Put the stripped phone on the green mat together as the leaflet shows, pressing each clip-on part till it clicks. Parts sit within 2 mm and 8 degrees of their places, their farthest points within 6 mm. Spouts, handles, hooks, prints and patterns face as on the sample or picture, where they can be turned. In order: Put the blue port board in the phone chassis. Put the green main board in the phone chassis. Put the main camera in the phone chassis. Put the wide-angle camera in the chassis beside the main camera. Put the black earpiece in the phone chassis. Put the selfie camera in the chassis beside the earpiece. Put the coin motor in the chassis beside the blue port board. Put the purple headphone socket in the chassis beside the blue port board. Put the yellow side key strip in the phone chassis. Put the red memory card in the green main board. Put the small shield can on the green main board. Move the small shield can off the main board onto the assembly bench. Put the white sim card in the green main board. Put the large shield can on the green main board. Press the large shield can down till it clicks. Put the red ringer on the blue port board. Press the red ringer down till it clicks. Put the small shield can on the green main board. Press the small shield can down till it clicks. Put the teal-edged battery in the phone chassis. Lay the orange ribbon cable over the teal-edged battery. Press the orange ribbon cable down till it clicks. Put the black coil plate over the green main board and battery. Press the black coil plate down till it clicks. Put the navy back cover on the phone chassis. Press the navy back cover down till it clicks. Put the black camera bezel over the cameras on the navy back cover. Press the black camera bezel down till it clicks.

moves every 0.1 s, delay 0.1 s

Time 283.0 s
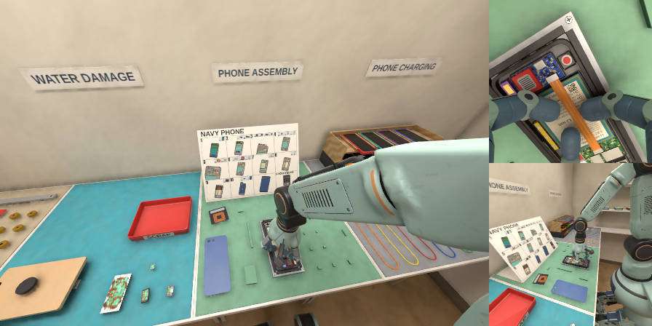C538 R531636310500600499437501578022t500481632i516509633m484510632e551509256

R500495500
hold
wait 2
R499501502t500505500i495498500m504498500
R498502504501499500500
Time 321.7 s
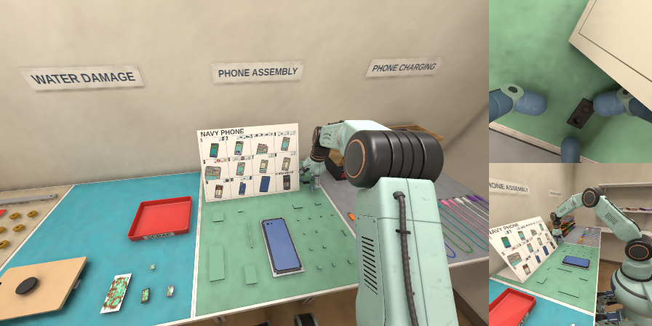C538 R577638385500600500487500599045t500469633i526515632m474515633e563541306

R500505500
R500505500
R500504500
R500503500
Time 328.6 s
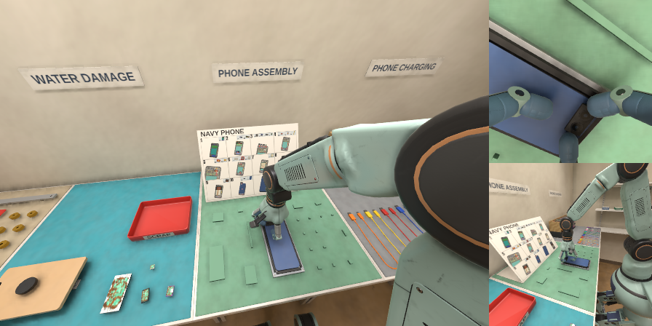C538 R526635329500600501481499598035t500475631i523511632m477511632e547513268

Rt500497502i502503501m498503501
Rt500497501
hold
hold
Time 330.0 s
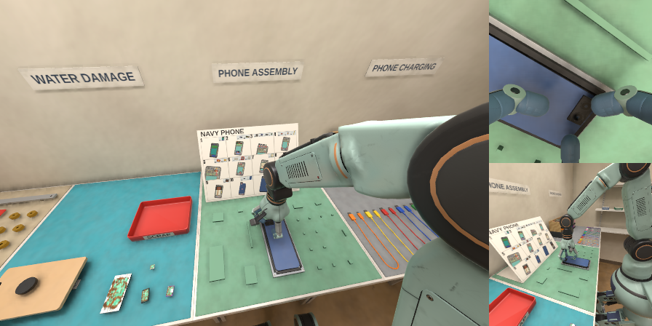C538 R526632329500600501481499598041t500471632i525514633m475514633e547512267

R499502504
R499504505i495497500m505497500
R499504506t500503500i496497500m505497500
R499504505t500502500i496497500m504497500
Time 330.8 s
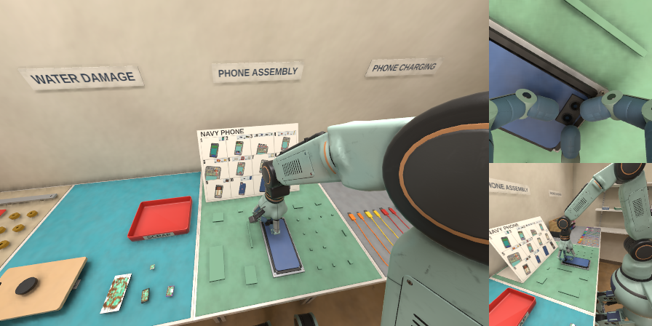C538 R525634332500600499481501598020t500480633i515509633m486508633e546514270

Rt500504500i495497500m505497500
Rt500504500i495497500m505497500
Rt500504500i495497500m505497500
Rt500505500i495497499m505497499
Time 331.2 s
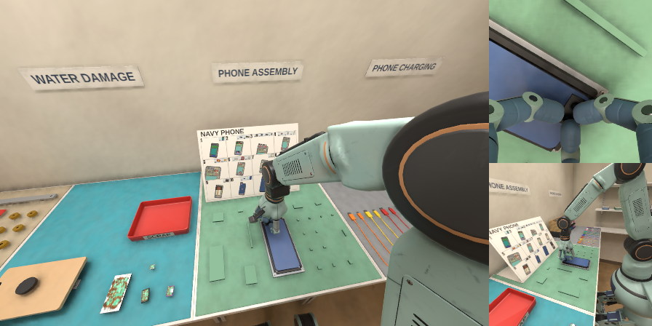C538 R525634332500600500481500598006t500486633i509505633m492505633e546514271

R500501500t500505500i495497499m504497499
R500502500501500501500t500505500
R500503500t500505500
R500504500t500505500
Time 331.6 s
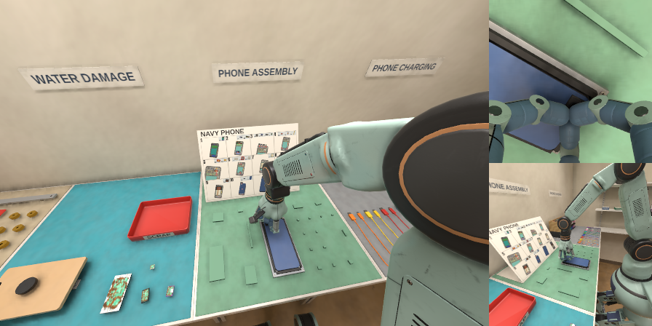C538 R525635332499600501481499598000t500491633i507503634m493503634e546514271

R500504500t500502498i496499497m504499497
R500506500t500511492i485492487m516492487
R500507500t500520481i474485470m527485470
R500507500t500527472i468482454m533482454
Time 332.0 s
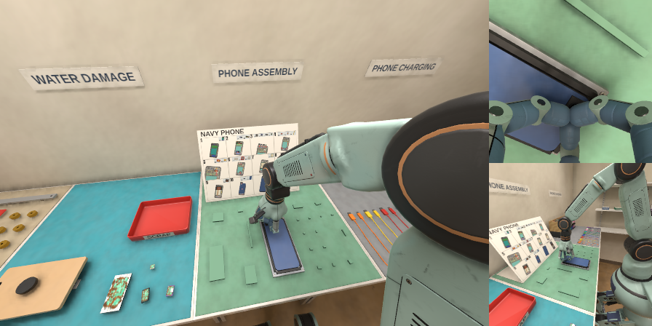C538 R525636332499600501481499598000t500492632i506503632m495502632e546514271

Rt500525474i469482457m531483457
R500506499t500525475i469483458
Rm531483458
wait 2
R500508499
R500509499
R500511499
R500512499
R500513499
hold
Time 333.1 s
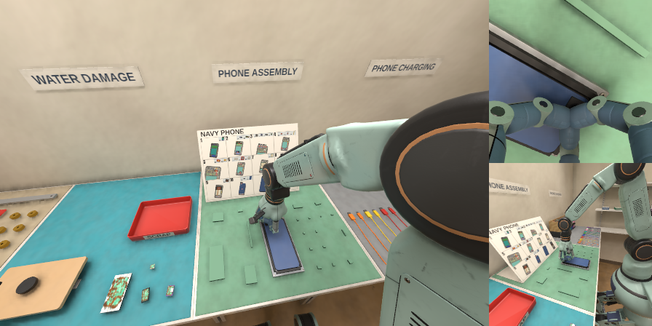C538 R525636333499600501481499598000t500493631i505502631m495502631e546514272

hold
hold
R498503500
R498494500
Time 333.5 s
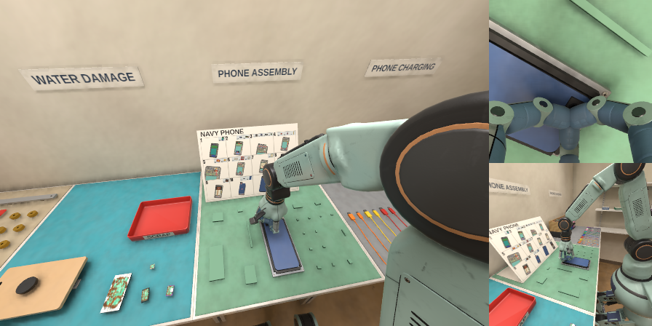C538 R525636333499600501481499598000t500494631i505502631m495502631e546514272

R498489500
R500487499
R500491500i469483457
hold
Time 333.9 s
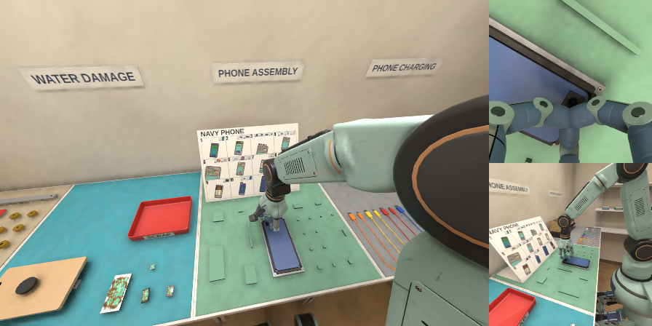C538 R525632332499600500481499598000t500494632i505502632m495502632e547513268

hold
hold
R500493500t500524475i470484458m531484458
R500486500t500514488i478489477m523489477
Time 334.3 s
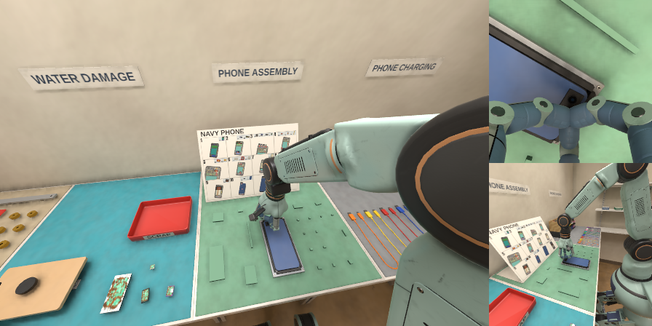C538 R525630332499600500481499598000t500494632i505502632m495502632e547513268

R501478498t500488508i505505505m495505505
R501473496t500467513i530520514m470520514
R501470492500500499500t500463513i534521513m466522513
R501470489i528516508m472517508
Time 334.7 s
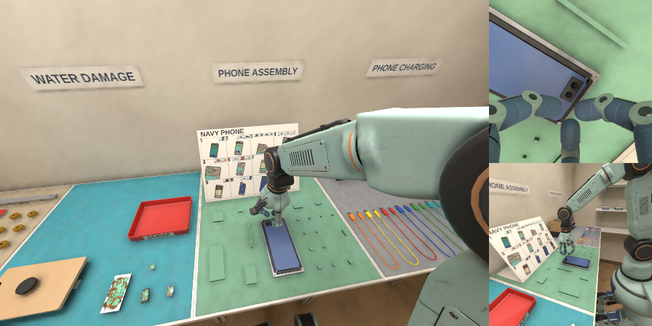C538 R525619330500600501481499598046t500467644i525516644m474516644e549510260

R502472486
R503474483t500498500i504502500m496502500
R503476481499500500500
R503478481
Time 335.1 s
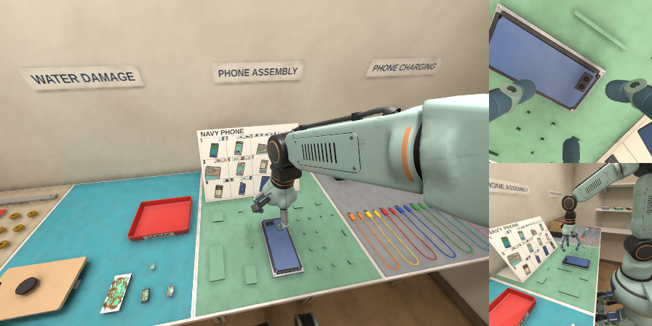C538 R526607323500600501481499598072t500456646i538522645m462523645e553507249

R502482483m500499500
R502487487i500499500
R501494493t500501500i499499500m501499500
hold
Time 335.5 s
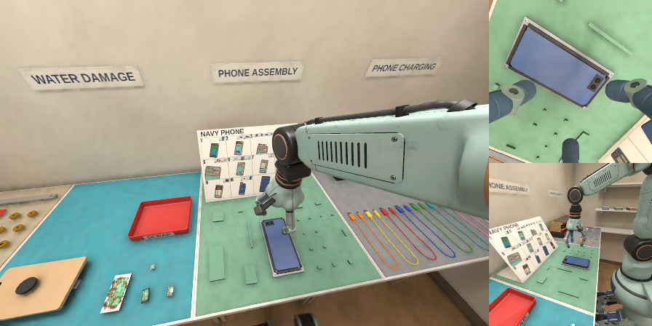C538 R527601318500600500481500598072t500457645i538522645m462522645e555507242

R500500500
hold
hold
hold
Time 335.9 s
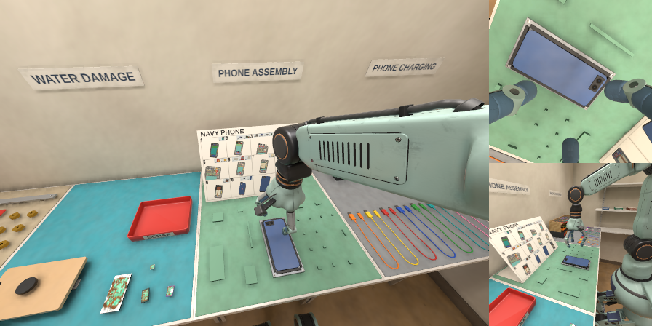C538 R527601317500600500481500598070t500457645i537522645m463522645e555507242

hold
hold
hold
hold
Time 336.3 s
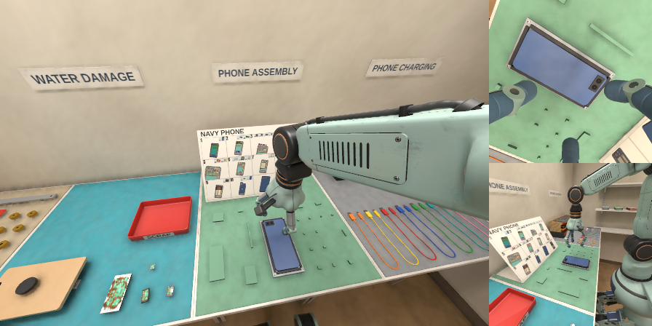C538 R527601317500600500481500598070t500457645i537522645m463522645e555507242

done
